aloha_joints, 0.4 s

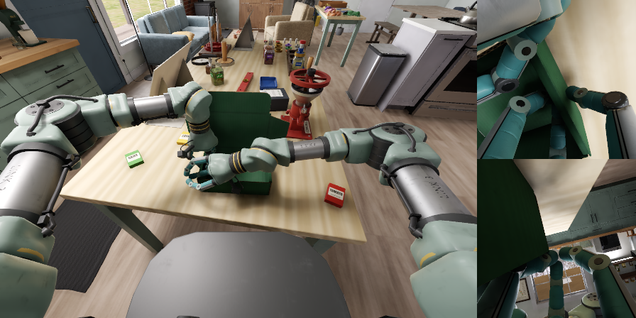R joints 82 24 -101 112 -118 19 143, 427 144 870, 6 89 -45, -67 37 64, 5, tips 0 -6 144, 11 6 147, -11 6 147. L joints 90 26 -95 89 -116 104 120, 511 109 827, -10 -3 -99, -1 100 -3, 7, tips 0 22 145, 5 0 145, -7 -1 144. Torso joints 262. Base. Head 0 47. Camera 101 -1 1298, 68 0 -73, 0 -100 0
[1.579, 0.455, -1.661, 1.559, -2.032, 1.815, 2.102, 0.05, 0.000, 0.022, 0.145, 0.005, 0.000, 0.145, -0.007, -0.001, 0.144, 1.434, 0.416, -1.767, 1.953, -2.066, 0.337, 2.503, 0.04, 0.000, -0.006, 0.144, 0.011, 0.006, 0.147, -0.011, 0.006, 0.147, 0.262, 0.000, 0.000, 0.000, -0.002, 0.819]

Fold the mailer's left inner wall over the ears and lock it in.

[1.592, 0.458, -1.656, 1.572, -2.025, 1.827, 2.106, 0.10, 0.000, 0.026, 0.145, 0.009, -0.002, 0.145, -0.010, -0.003, 0.144, 1.522, 0.433, -1.761, 1.993, -1.966, 0.345, 2.519, 0.20, 0.000, -0.041, 0.152, 0.012, 0.006, 0.147, -0.011, 0.007, 0.147, 0.262, 0.000, 0.000, 0.000, -0.001, 0.819]
